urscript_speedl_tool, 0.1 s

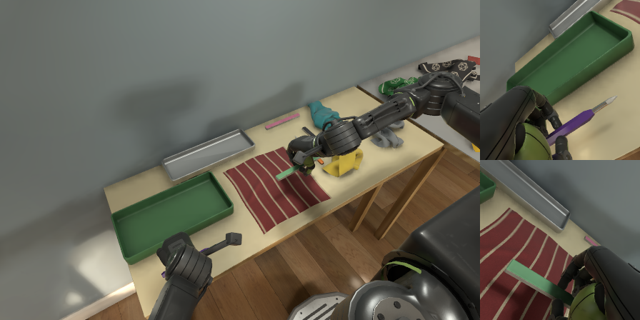R 157 640 553, 1 100 0, -50 1 87, 6, tips 17 30 107, 19 57 108, 6 45 65, -10 42 57, -22 41 52. L -140 682 290, 0 100 -1, 52 -1 -85, 2, tips 17 -34 106, 18 -58 108, 6 -44 65, -10 -42 57, -22 -41 52. Base. Camera 1515, -2 74 68, 100 2 0

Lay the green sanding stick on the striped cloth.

speedl(in_tool([0.105, 0.011, 0.097, 0.00, 0.00, 0.00]), a=5) # right
rq_move(249) # right
set_thumb([0.000, 0.000, 0.000]) # right
set_index([0.000, 0.000, 0.000]) # right
set_middle([0.000, 0.000, 0.000]) # right
set_ring([0.000, 0.000, 0.000]) # right
set_little([0.000, 0.000, 0.000]) # right
speedl(in_tool([0.000, 0.000, 0.000, 0.00, 0.00, 0.00]), a=5) # left
rq_move(255) # left
set_thumb([0.000, 0.000, 0.000]) # left
set_index([0.000, 0.000, 0.000]) # left
set_middle([0.000, 0.000, 0.000]) # left
set_ring([0.000, 0.000, 0.000]) # left
set_little([0.000, 0.000, 0.000]) # left
set_base([0.000, 0.000, 0.00])
